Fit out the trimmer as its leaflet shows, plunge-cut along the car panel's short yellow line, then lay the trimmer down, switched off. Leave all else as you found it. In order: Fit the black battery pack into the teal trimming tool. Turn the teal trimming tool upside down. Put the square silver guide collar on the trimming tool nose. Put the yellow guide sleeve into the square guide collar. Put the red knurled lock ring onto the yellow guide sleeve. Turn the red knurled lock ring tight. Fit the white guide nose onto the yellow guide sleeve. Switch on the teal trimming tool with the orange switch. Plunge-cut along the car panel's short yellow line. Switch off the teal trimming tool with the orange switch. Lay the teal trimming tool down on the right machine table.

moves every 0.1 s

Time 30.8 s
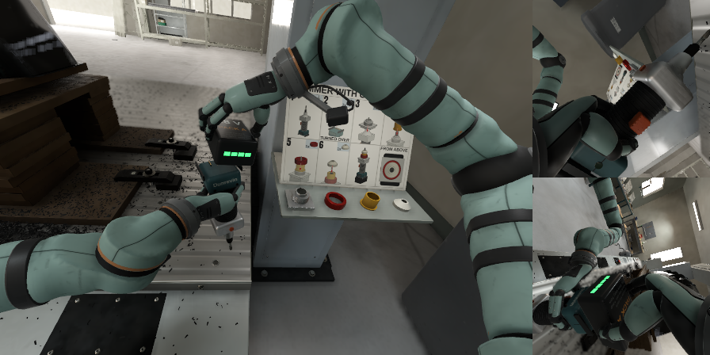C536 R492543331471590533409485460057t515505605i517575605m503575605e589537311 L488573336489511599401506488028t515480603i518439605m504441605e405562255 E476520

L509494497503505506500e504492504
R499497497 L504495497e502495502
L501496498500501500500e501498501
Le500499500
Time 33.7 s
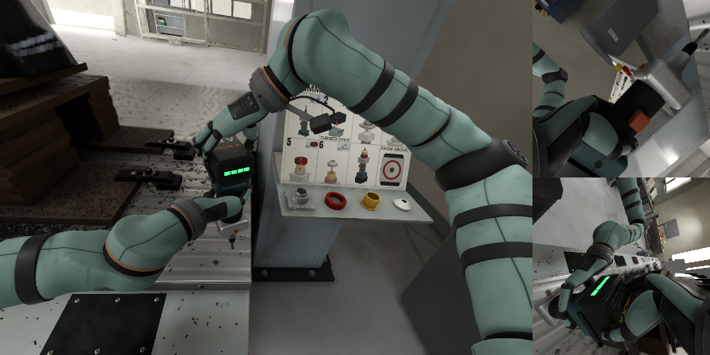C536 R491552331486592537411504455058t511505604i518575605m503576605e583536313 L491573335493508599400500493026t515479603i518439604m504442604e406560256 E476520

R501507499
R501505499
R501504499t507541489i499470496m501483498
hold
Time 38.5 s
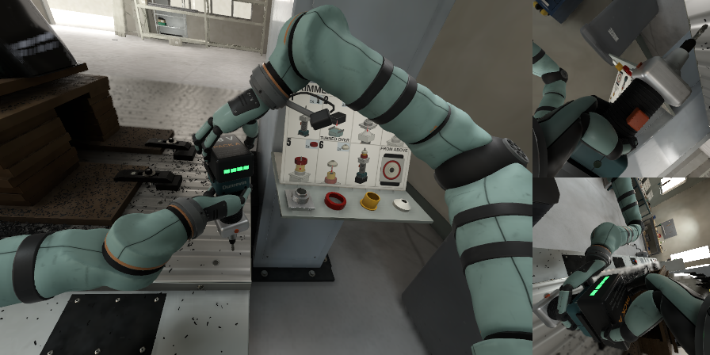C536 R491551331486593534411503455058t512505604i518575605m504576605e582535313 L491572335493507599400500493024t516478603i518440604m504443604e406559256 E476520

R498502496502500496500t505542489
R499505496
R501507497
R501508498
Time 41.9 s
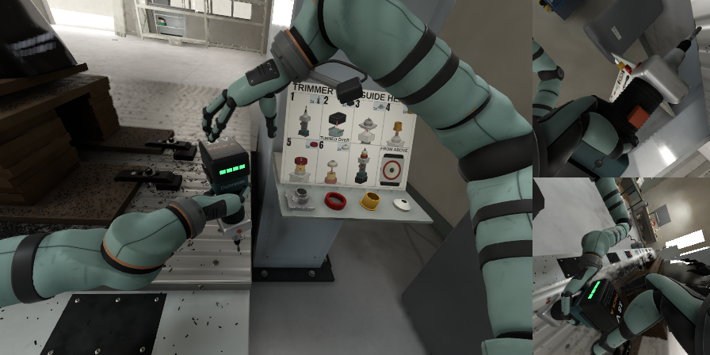C536 R498541330490595529404499471081t513489603i518589604m503590605e588530309 L491572335494511599400505493023t518478602i518440604m504444604e406561256 E476520

R533504517488525505500t500501500 L496497496488499483500t501469487
R534507518488526506500 L495497496485499479500
R534509518488526506500 L494498496483499475500
R533512519488527506500 L494499495483499474500
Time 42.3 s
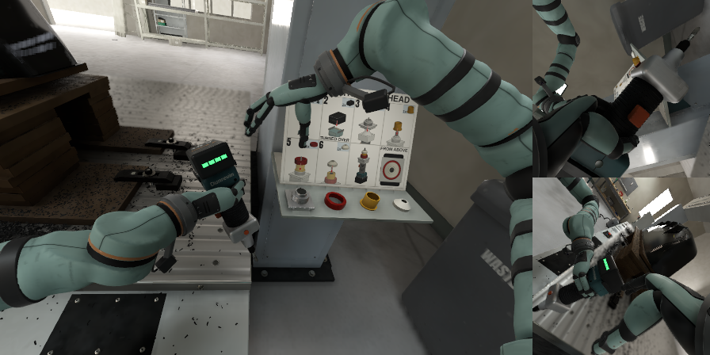C536 R513545339490598514401488511081t513490603i518588604m503590605e601532302 L489574334499533594407534487023t519478602i517440604m504444604e404567253 E476520

R531516518488527506500 L493499495483499474500
R528521518488527506500 L493497495482499474500e495514493
R527525518488527506500e515502486 L493497495482499475500e496513493
R525528518488526506500 L493498496483499475500e497515492
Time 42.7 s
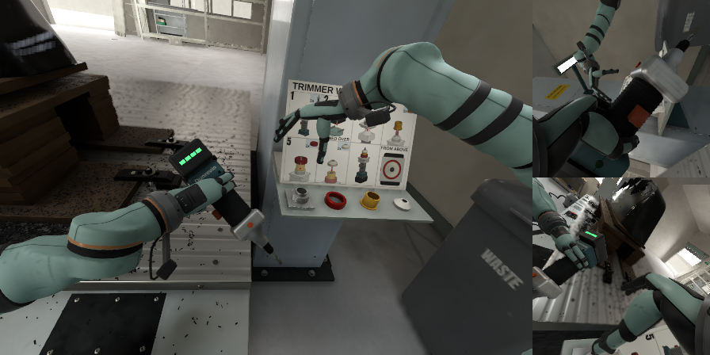C536 R525553346484599502413485548081t513490603i518588604m503590605e611533294 L487575333513552585424560475023t519478603i517440604m504444604e402575250 E476520

R524529517488526506500 L493499496483499474500e498515492
R525530517488527506500 L493500496483499474500e499516492
R525530517489526505500 L493501496483499475500e500517492
R522526515490523505500 L495503497483499475500e502517493
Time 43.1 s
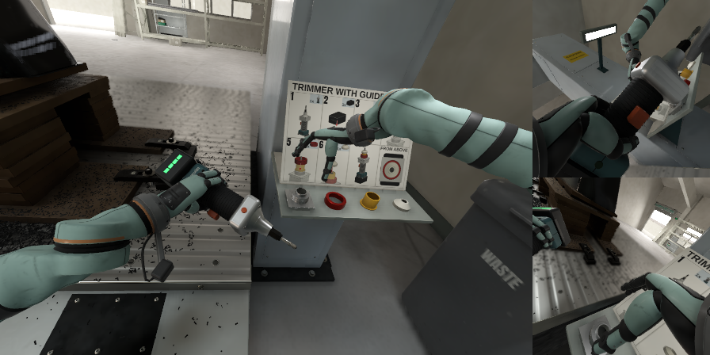C536 R537569356472596490445493583081t513490603i518588604m503590605e616535290 L484577331538563568456577454024t518478603i517440604m503444604e401583245 E476520

R518522512491520504500 L497505498483499475500e505519494
R513515508494515503500 L500506499482499475500e508521495
R508508504497509502500 L501508499483499475500e510522495
R504503501499504501500 L502509499483499475500e512523495
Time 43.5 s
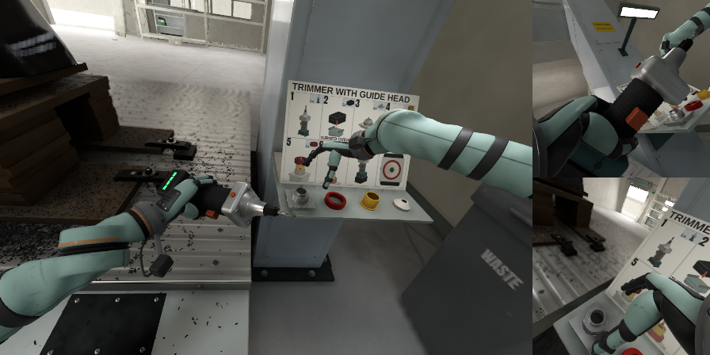C536 R542577361465593488466500594081t513490603i518588604m503590605e617536289 L485582331562559552487573433024t516479603i517441604m503444604e405593242 E476520

L503511500483499475500e514523495
L504511500483499475500e515522494
L503511499483499475500e515521494
L503511499483499475500e516520493
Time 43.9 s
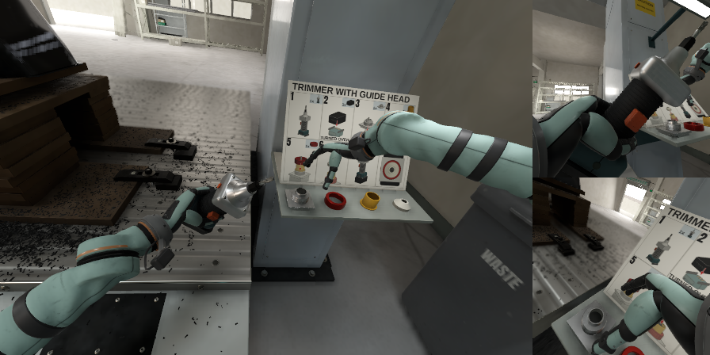C536 R543577361464593488467500594081t513490603i518588604m503590605e617536289 L487587332580545541511556418024t515478603i517441604m503444604e411604239 E476520

L504511500483498475500e517520493
L505511499483498476500t506468486i500521494e518519493
L504512499483499476500e518518492
L504510499485499478500
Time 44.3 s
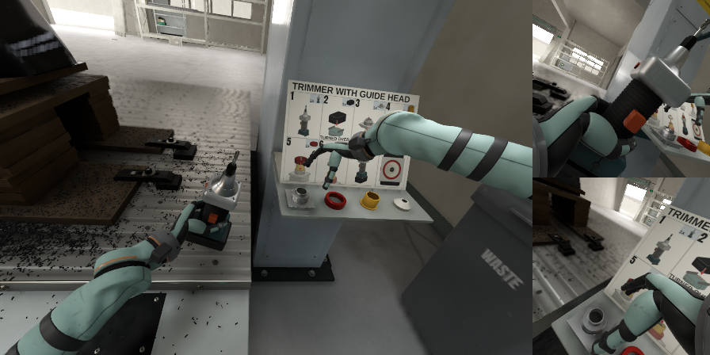C536 R543577361464593488467500594081t513490603i518588604m503590605e617536289 L490594332593516533530520407023t514478603i517440604m503443604e420614235 E476520

L503508499487499482500
L503505498491499488500
L502501498495500492500t508469486
L501498498497500497500
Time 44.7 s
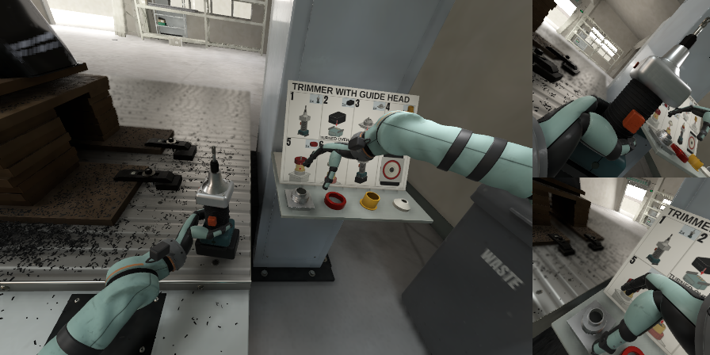C536 R543577361464593488467500594081t513490603i518588604m503590605e617536289 L491597333594501533533501406023t514478602i517440604m503443604e425618233 E476520

hold
hold
hold
L500496498501500501500
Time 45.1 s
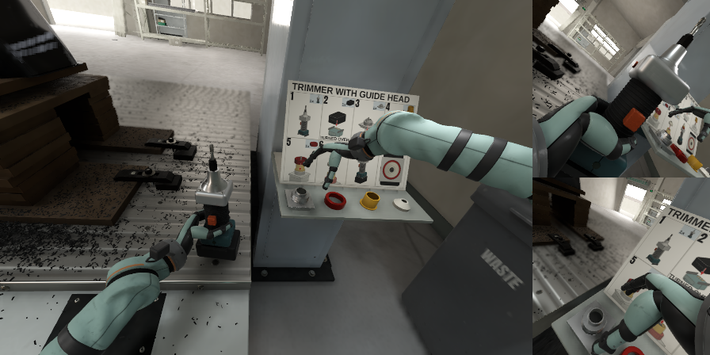C536 R543577361464593488467500594081t513490603i518588604m503590605e617536289 L491597333594500533533498406023t516477602i517440604m503443604e426618233 E476520

hold
hold
hold
L500496498500500502500
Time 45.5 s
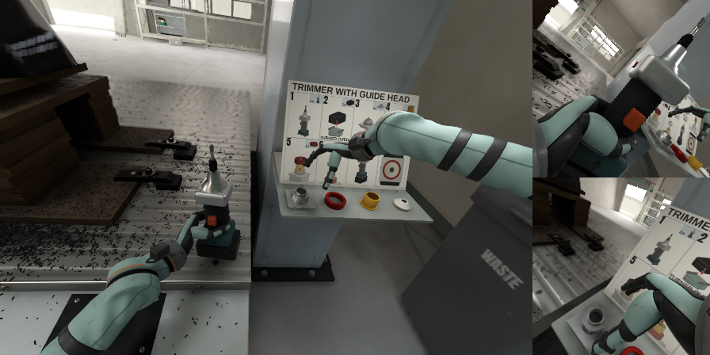C536 R543577361464593488467500594081t513490603i518588604m503590605e617536289 L491597333594500533533499406023t516477602i517440604m503444604e426618233 E476520

hold
hold
Lt507469487
hold
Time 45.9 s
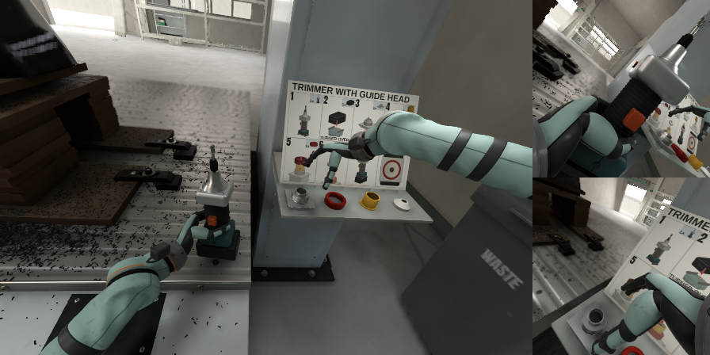C536 R543577361464593488467500594081t513490603i518588604m503590605e617536289 L491598333594501533533499406023t516477602i517440604m503444604e426618233 E476520

hold
hold
hold
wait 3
Lt507469486
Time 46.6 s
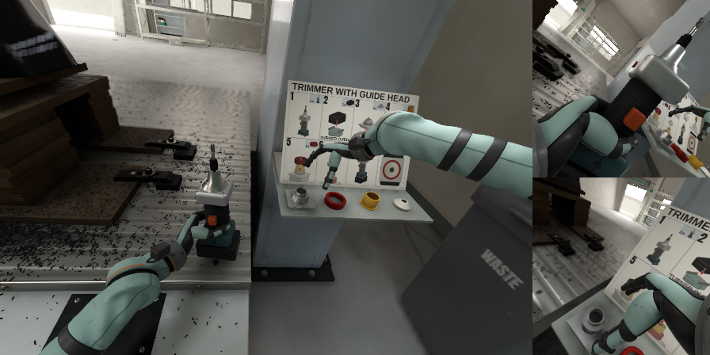C536 R543577361464593488467500594081t513490603i518588604m503590605e617536289 L491598333594501533533499406023t516478602i517440604m503444604e426618233 E476520

hold
hold
hold
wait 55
Lt506469487m500508497
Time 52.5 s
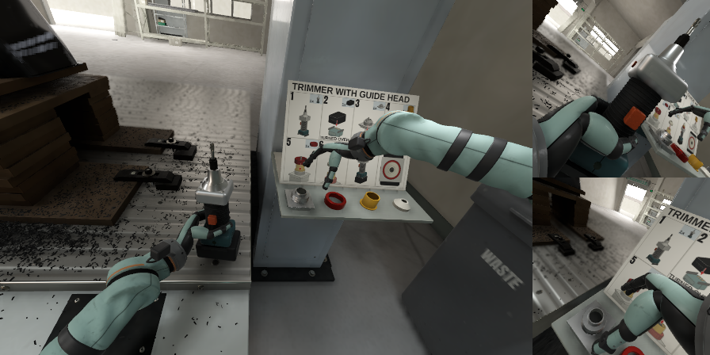C536 R543577361464593488467500594081t513490603i518588604m503590605e617536289 L491598333594501533533499406023t518478602i517440604m503444604e426618233 E476520

Rt500505502i500498501m500498500
R498501497t500510502i500493501m500492500 L500497499501499501500
R496506497i500489501m500488500 L500499499502498502500
R494514496t500506500i500495500 L501502499503497503500
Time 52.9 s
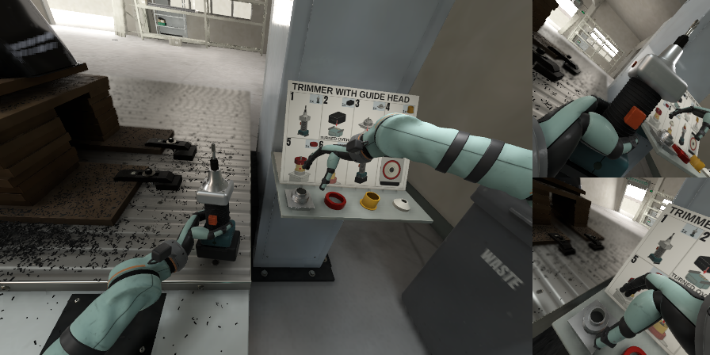C536 R542579361464593488467500594072t513498605i518581606m503583605e617536289 L491598333594501534534501406023t518478602i517440604m503444604e427619232 E476520

R491521495t499503500i500497500m500495500 L502504499503496503500
R490522495t499500500m500500499 L502504498503496503500
R491520495t500511501i500492501m500496500 L501503498503497503500
R493515495t500501500i500498500m500499500 L500501498
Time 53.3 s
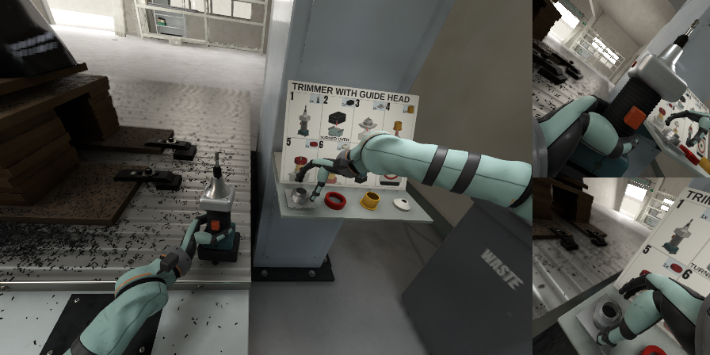C536 R538589359464593488467500594064t512501605i518577606m503578605e615539291 L492602333592503540539506408023t518478602i517440604m503444604e431623230 E476520

R494510496t501511500i500494500m500496500 L501498498
R496506497t500495499i500503499m500501500
R498503498t500497499 L500497499
R499500498
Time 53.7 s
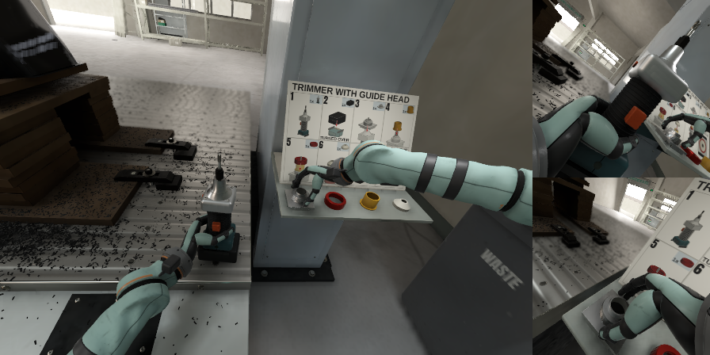C536 R536593359464593488467500594057t513505605i518575606m503576605e615540293 L492602334592503540540507408023t518478602i517440604m503445604e432623230 E476520

hold
Rt500499500
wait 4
R500497499
hold
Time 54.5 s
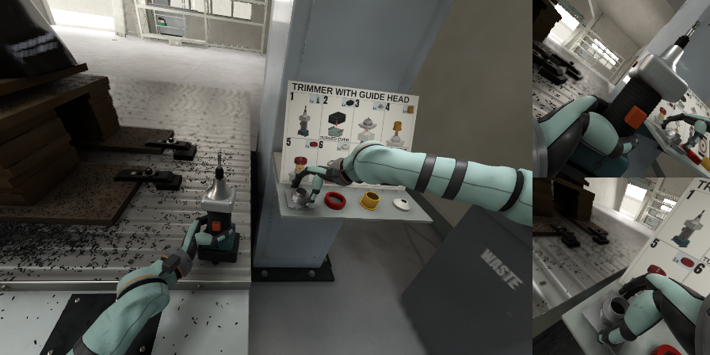C536 R536593359464593488467500594063t513501605i518577605m503577605e615540293 L492602334592503540540507408023t519478602i517440604m503445604e432623230 E476520

hold
Rt500502500i500498500m500498500 L500499498500500499500t503473490i500518496m500506497
Rt500505500i500495500m500495500 Lt501488497i500508499m500503499
Ri500495500 Lt500501500i499500500m500499500
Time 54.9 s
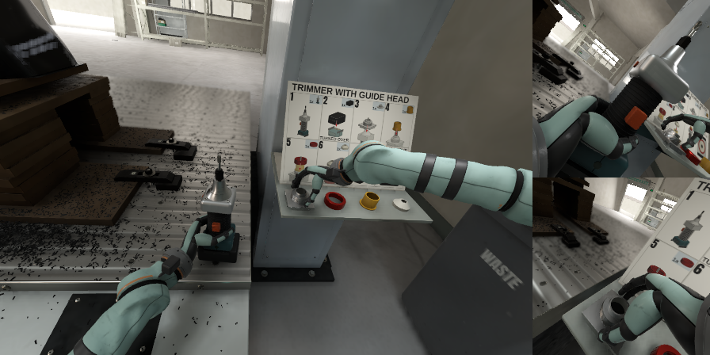C536 R536593359464593488467499594058t513504605i518574605m503574605e615540293 L492602334592502540540507408024t518479603i517440604m503444604e432623230 E476520

Rt500505500i500495500m500495500 Li500499500m500499500
Rt500505500i500495500m500495500 Lt501501500i500499500m500498500
Ri500495500m500495500 Lt501500500i500498500m500497500
Rt500504500i500495500m500495500 Lt501501500i500496500m500495500
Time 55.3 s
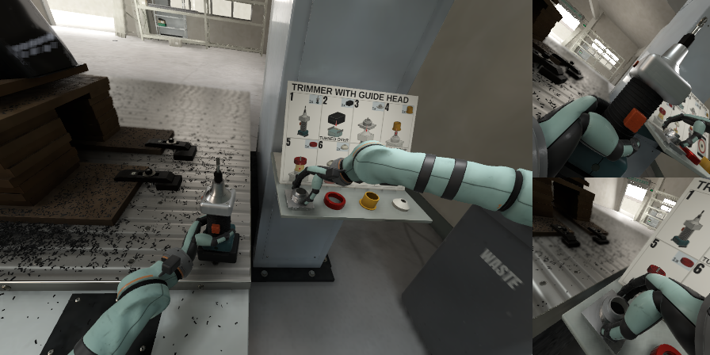C536 R536594359464593488467500594047t513509605i518569605m503569605e614540294 L492602334592502540540507408030t518482603i517438604m503442604e432623230 E476520

Rt500504500i500495500m500495500 Lt501501500i500498500
Rt500504500i500495500m500495500 Li500501500m500496500
Ri500498500m500499500
Rt501517498i500491499m500496499
Rt502530493i500483497m500492498 Li500501500
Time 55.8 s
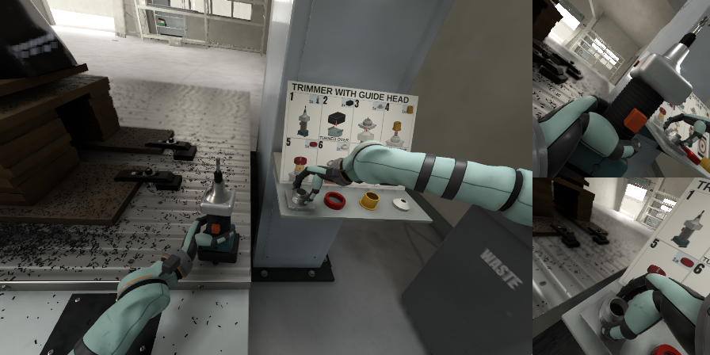C536 R536594359464593488467500594044t513510605i518566605m503566606e614540293 L492602334592502540540507408033t519484603i517438604m503438604e432623230 E476520

Rt503534490i499479495m500489497
L501497499499500499500m499500501
Rt503533489i499476493m501486496 L503496500497500498500t500499499
L504496500497500497500m500501500
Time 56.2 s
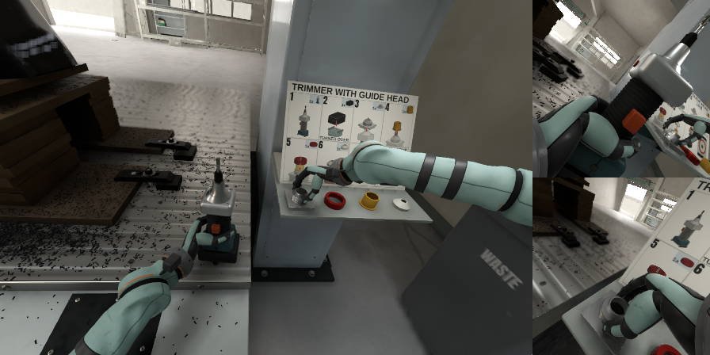C536 R536593359464593488467499594040t513513604i517566605m503566605e615540293 L492602334592502540540505408033t519484603i517438604m503438604e433623230 E476520

L504496499497500497500t500499500
L502496499498500498500
Lt499501501m500499500
Li500499500m500498500
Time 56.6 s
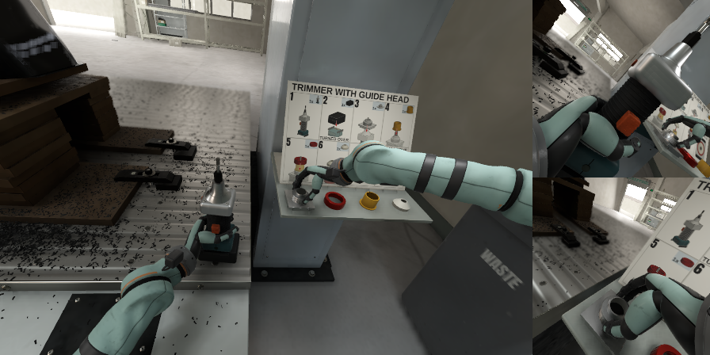C536 R536594359464593488467500594040t512513604i518565605m504566605e614540293 L493601334592500540540500408031t519483603i517439604m503439604e435624230 E476520

Lt497503501i500498501m500497501
Lt495500501i501499501m501500501
R499495499 Lt495497501i501503501m501504501
R499491498
R497482497 Lt499496501i500504500m500505500
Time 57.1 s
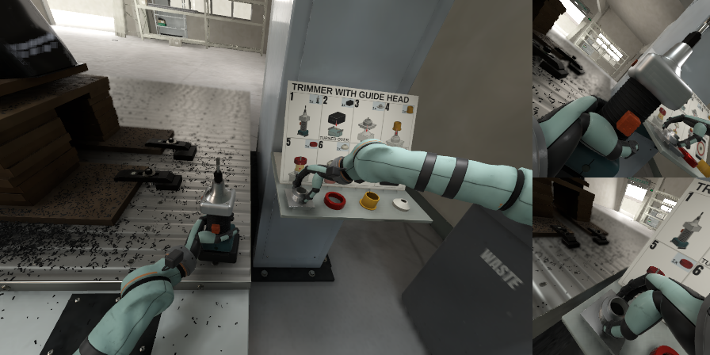C536 R536593359464593488467500594040t512513604i518565605m504566605e615540293 L493601334592500540540500408032t514483604i518438605m504439605e435624230 E476520

R495471496 Lt499502500i500498500m500505500
R491461494499501500500 Li500498500m500505500
R485452491 Lm500505500
R479448488500501500500t504534489i499477494 Lm500505500
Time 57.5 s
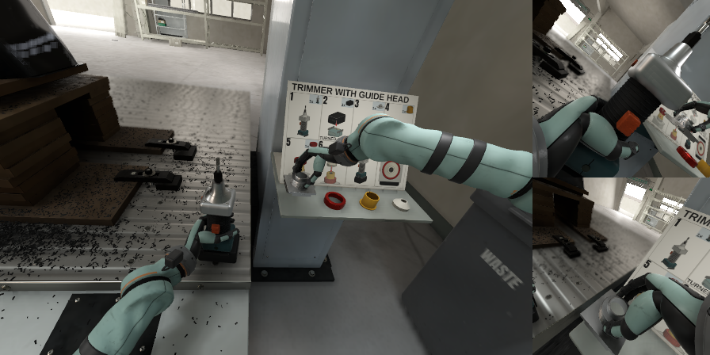C536 R532577357464593488468500595040t512512604i518565605m504565605e614537293 L493601334592500540540500408030t513484604i518438605m504445605e435624230 E476520

R475447485500502500500 Lm500505500
R471450483500502500500 Lm500505500
R468453482500502500500e479487515 Lm500505500
R463458479500503500500e473484517 Lm500505500
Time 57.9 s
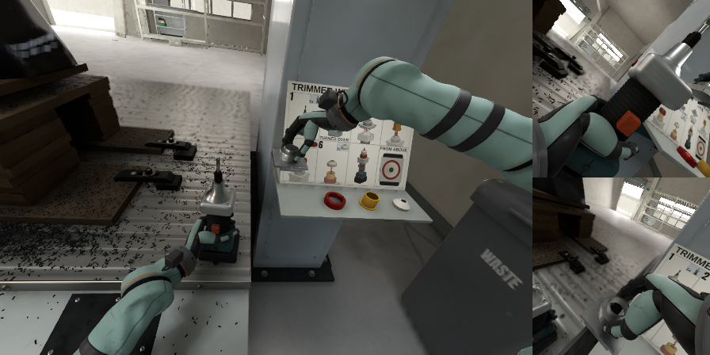C536 R520555350464593489471500596040t512513604i518565605m504565605e607532298 L493601334592500540540500408028t512485604i518438605m504451605e435624230 E476520

R459464476500503500500
R455474474500503500500 Lt501488498i500508499m500503498
R452482473501503500500 L500498498t503473493i499517496m500508495
R454490474501503500500 Lt504462484i499525491m500512492
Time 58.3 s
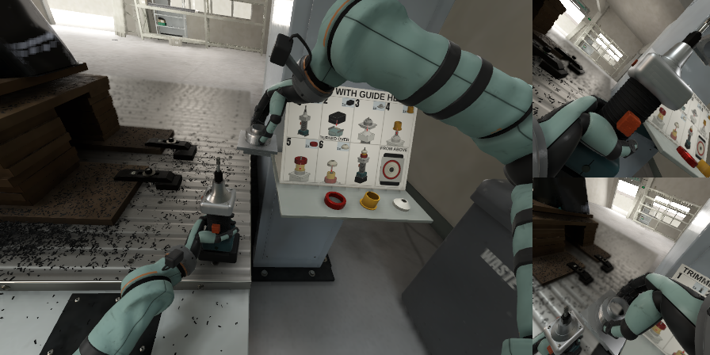C536 R501544340464593491475500597040t512513604i518565605m504565605e593525305 L494601334592500540540500408018t513479603i518443604m504454604e435623230 E476520

R460496477 Lt504467486i499519493
R471499483500502501500 Lt503470487i500515495m501511495
R481501488 Li500512496m502509496
R490501493
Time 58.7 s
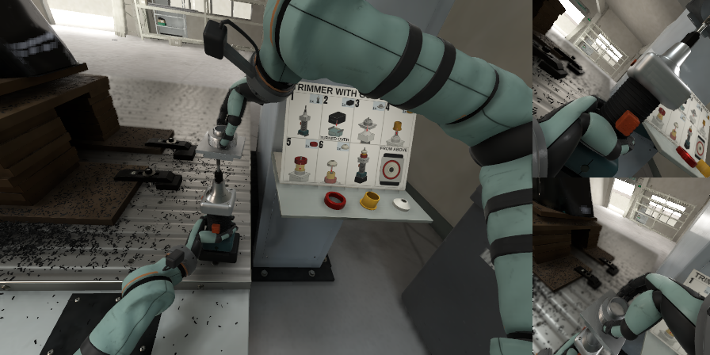C536 R488544332463593492479500598040t512512604i518565605m504565605e582522308 L494601334592500540540501408012t513476602i518448602m502456602e436623230 E476520

hold
R499498498
hold
Rt505534489
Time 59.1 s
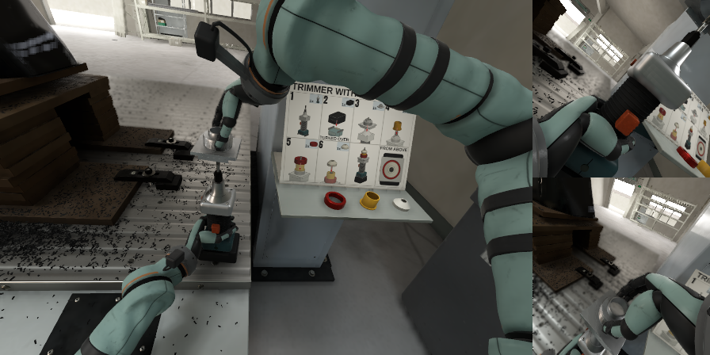C536 R487544332463592492478500598040t512512604i518565605m504565605e581522308 L494601334592500540540501408012t513477602i517449601m503456602e436624230 E476520

hold
hold
hold
R499499498
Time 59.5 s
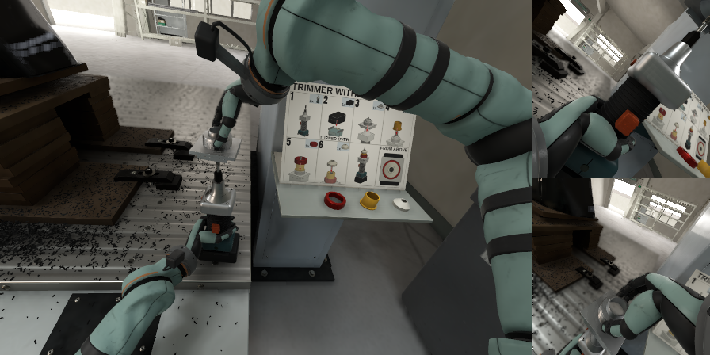C536 R487544332463592492478500598040t514512604i518565605m504565605e581522308 L494601334592500540540500408012t513477602i517449601m503456602e436624230 E476520

hold
hold
Lt500482496i500509500m501506496
Lt498487501i500517491m502513490
hold
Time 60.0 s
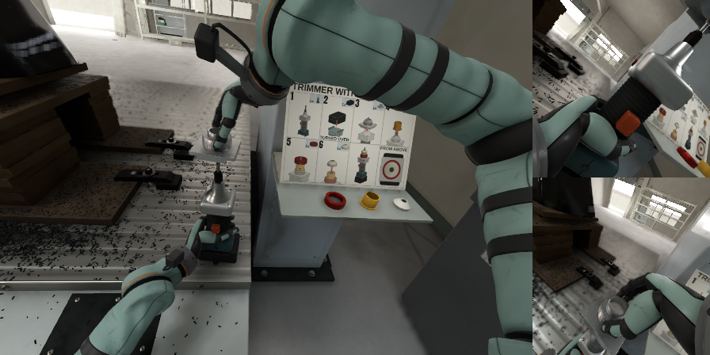C536 R487544332463592492478500598040t514512604i518565605m504565605e581522308 L494601334592500540540500408015t512483605i522452601m503459599e436624230 E476520

Lm501510492
Lt499481499i495511495m501508495
Lt500482500
Rt502535489m500488497 Lt500484500m500508494
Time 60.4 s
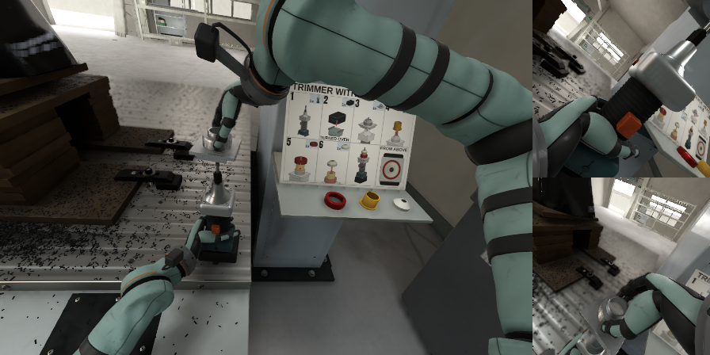C536 R487544332463592492478500598040t514512604i518565605m504565605e581522309 L494601334592500540540499408019t510488606i521453599m504459599e435624230 E476520

hold
hold
R500497498
hold
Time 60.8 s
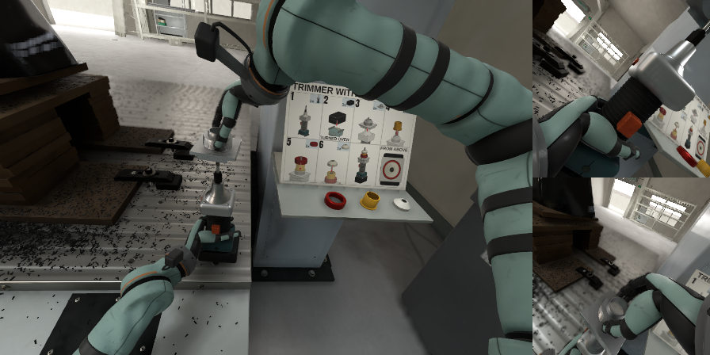C536 R487544332463592492478500598040t514512604i518565605m503565605e581522308 L494601334592500539539500408021t511490606i521453599m504459599e435623230 E476520

hold
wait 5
R500501497501499499500
R500505496501498498500
R499512496501497498500
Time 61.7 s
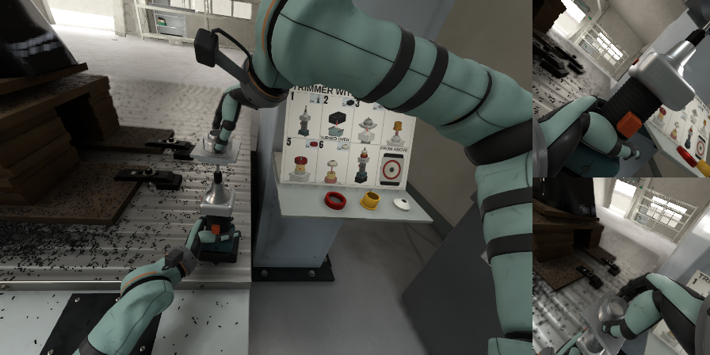C536 R487545331464593492477499597040t513512604i518565605m503565605e581522309 L494601334592500539539500408021t511490606i521453599m504459599e435623230 E476520

R499519496501497499500
R500526497501498499500t502534489
R500530498
R500530499
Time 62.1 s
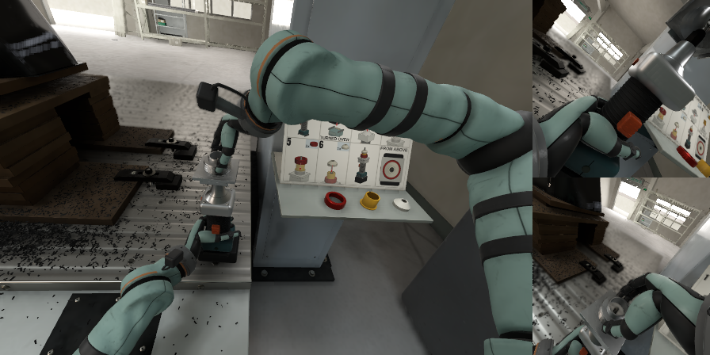C536 R487557331466594492474499597040t513512604i518565605m503565605e582527310 L494601334592500539539500408021t511490606i521453599m504459599e435623230 E476520

R500528499
R500522498
R500517498
R500512498
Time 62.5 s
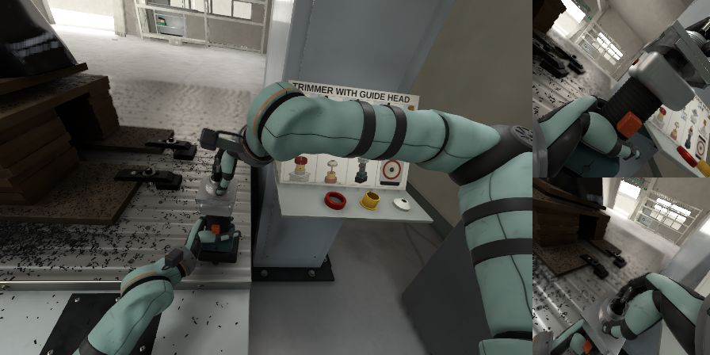C536 R487567331466594492474499597040t512512604i518565605m503565605e583532312 L494601334592500539539499408021t511490606i521453599m504459599e435623230 E476520

R500509499
R500508499
R500507499
R500509498
